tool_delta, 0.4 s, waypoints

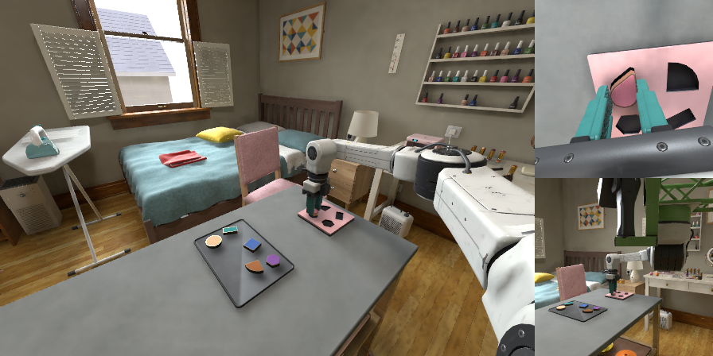R 172 438 636, 0 100 0, 73 0 68, 32. Base. Camera 480, 0 44 90, 100 0 0

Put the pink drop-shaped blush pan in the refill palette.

R500500510500500500495 B500500500
